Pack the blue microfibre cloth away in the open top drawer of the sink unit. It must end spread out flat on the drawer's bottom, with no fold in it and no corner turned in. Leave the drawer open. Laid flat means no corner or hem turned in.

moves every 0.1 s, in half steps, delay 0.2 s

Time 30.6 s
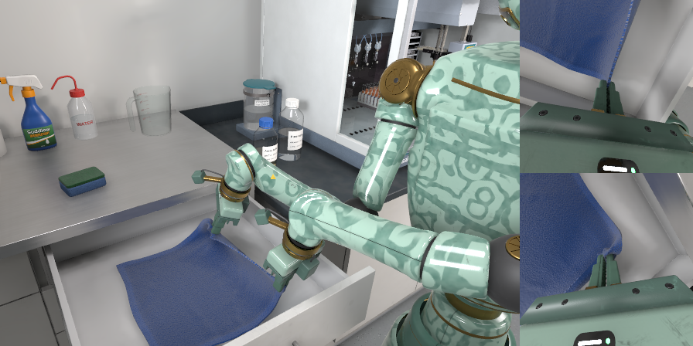C528 R478648446470593520482474595004e562626432 L515646395485598516574501567003e578579340

R536532528509494494500 L537540523492506489500
R524518520 L528526517
R514510511 L516514507
hold
hold
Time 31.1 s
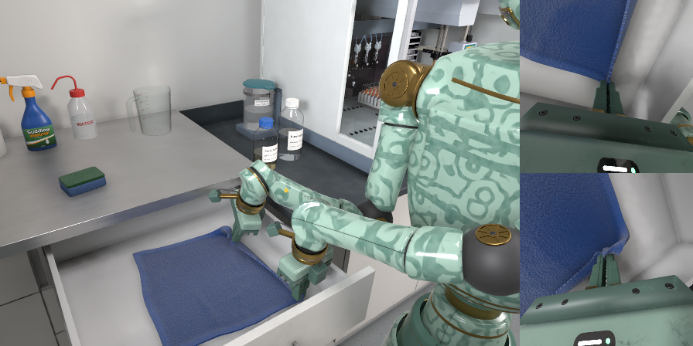C528 R487656452473593524476469592004e570629436 L523655400493599510577499563003e578583346

hold
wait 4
R499500504 L500500500500500500513
R499498504 L500498500500500500527
R500494502 L505496503
R502490500 L507490505500502500500
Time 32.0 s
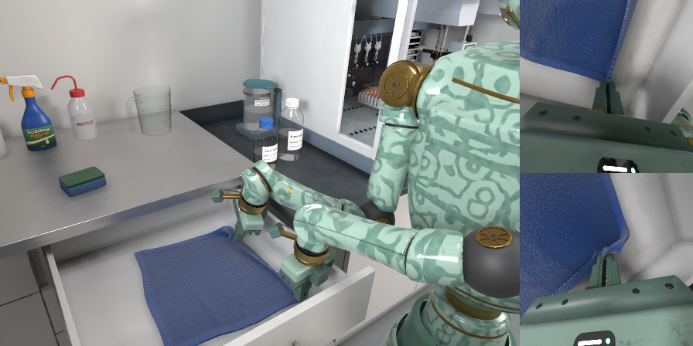C528 R487656452474593525476469592004e570629436 L523655400493599510577499564030e578583346

R502488500501500496500 L504472501
R502484502504498491500 L502450500
R505484507509498484500 L501430496
R509486506512498477500 L503416493502500502500
R512488508513496471500 L503410485505496505500
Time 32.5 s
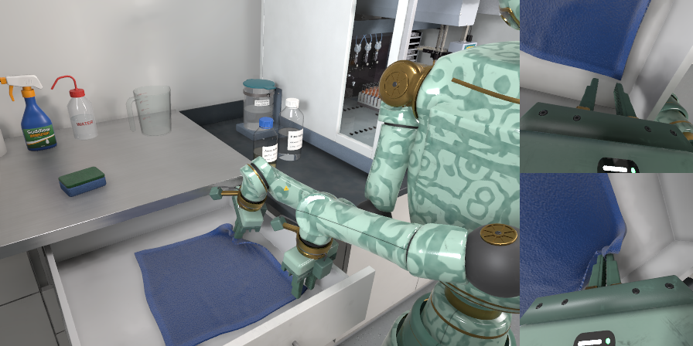C528 R487653453478594527474468591004e566628435 L524647400493599510578499563030e576577342

R514490509514494467500 L505414475510494508500
R514492509515494464500 L509420464515492513500
R514494509516494466500 L509424453518490519500
R512496510516494468500 L508430449520488520500e545502409
R512498510516494468500 L511434451522488520500
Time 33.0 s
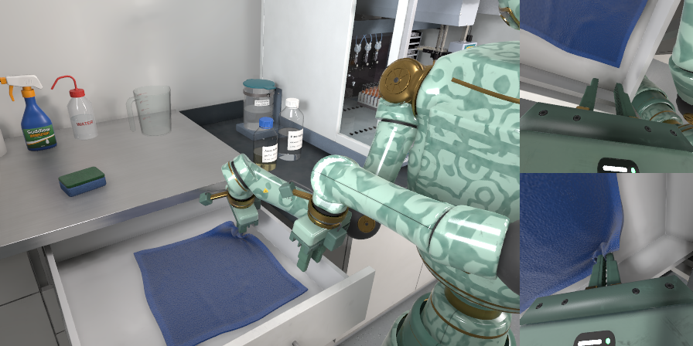C528 R491650455505592538461467586004e556621425 L526624393483597518574500567030e580567323

R510498508513496473500 L509440453520488520500
R509496506510496478500 L508444458518490517500
L506458468514492511500
R502500502502498498500 L504474479510494508500
R500500502 L502486489
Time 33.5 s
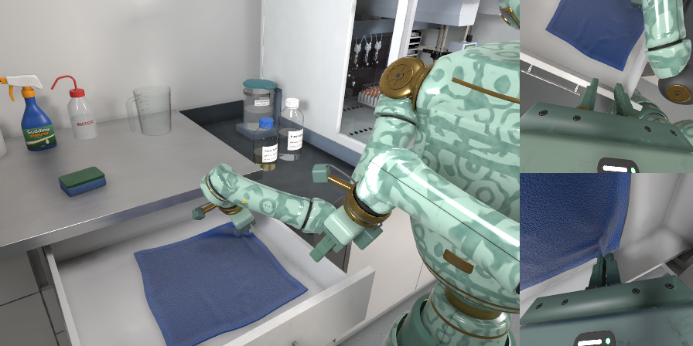C528 R493650457526583549449469580004e550615420 L528607380463587533567500574030e593569304

L502496498
hold
hold
R499502506502500502500
R497504515503498505500
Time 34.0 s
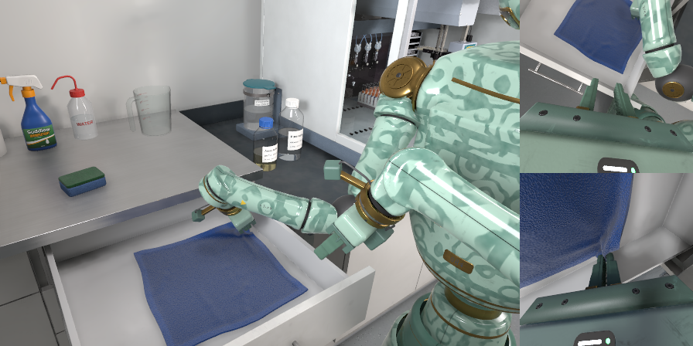C528 R493650457526583549448468580004e550615420 L528604378460585535566500575030e595569303

R492508524506496511500
R489512529509496513500
R489514529507494513500
R489516527507494513500
R494512520506496509500
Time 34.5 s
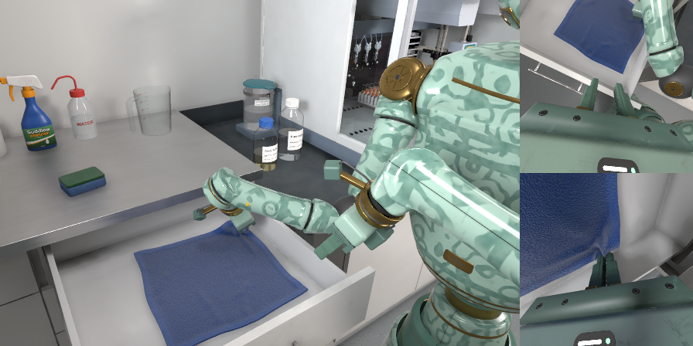C528 R491653464517582555449459576004e553621428 L528604378460585535566500575030e595569303

R496508513503498505500e507514527
R497504507
hold
hold
hold
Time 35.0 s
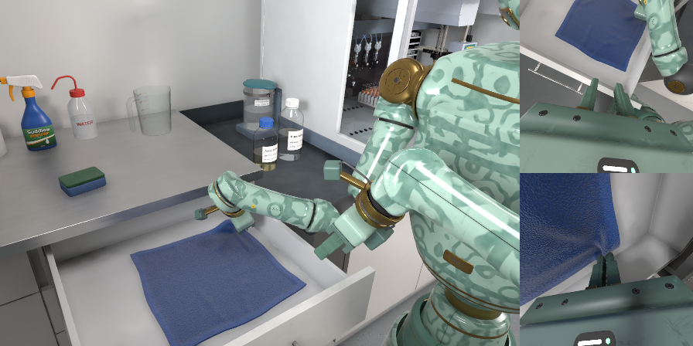C528 R490655467512581557450455574004e555624433 L528604378460585535566500575030e595569303

R502498500500500502512
R500496500500500502526
R500492498
R501486496
R502470489
R501448484
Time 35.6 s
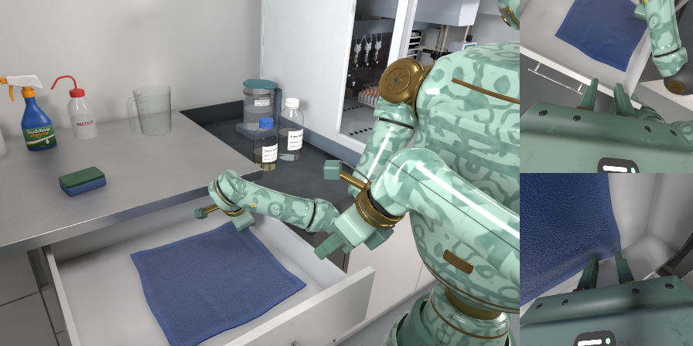C528 R490653466511581557450455574030e555623432 L528604378460585535566500575030e595569303

R499428474500500502500
R496416468499500504500
R485418464493502514500
R475428464488504523500
R469438469485504527500
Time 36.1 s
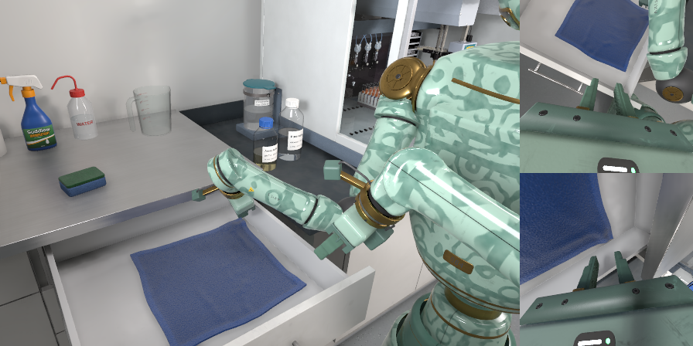C528 R488634459507583555453454576030e551615418 L528604378460585535566500575030e595569303

R469448469483504530500e485488495
R468450470483504530500
R468448472483504530500
R468448472484504532500
R468448472483504530500
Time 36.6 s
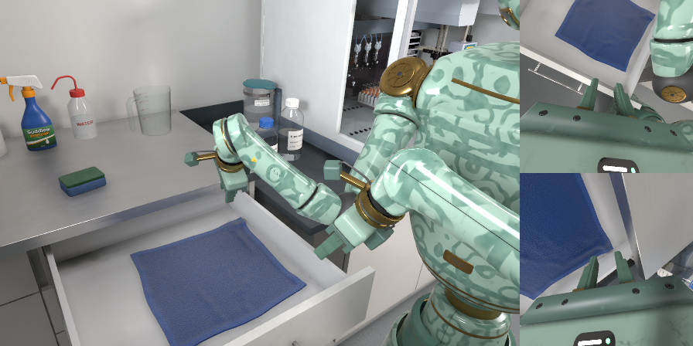C528 R479619450484589542469455584030e547610414 L528604378460585535566500575030e595569303

R468450472485502527500
R471454475487502527500
R478464482490502520500
R487476488493502514500
hold
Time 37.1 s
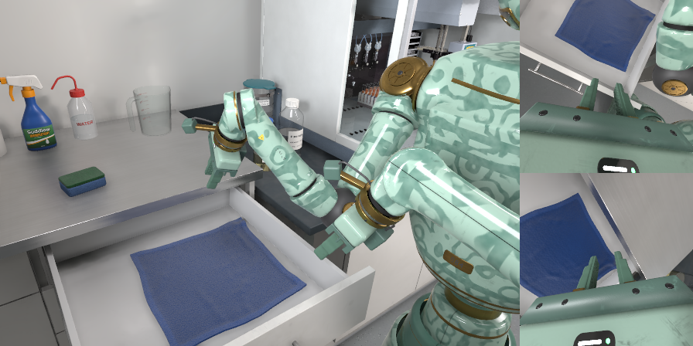C528 R471606443462587531482460590030e543609416 L528604378460585535566500575030e595569303

R500498498498500502500
hold
hold
hold
hold
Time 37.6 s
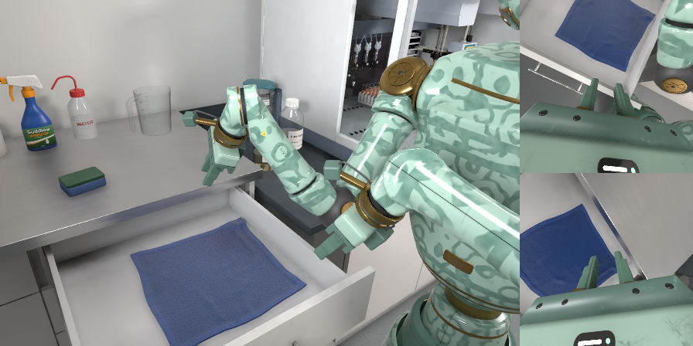C528 R470605442460587529484462591030e543609416 L528604378460585535566500575030e595569303

hold
R500498502
hold
hold
hold
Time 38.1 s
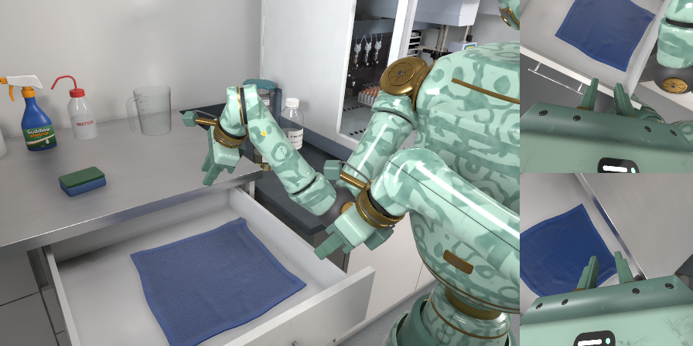C528 R470605442460587529484462591030e543609416 L528604378460585535566500575030e595569303

done
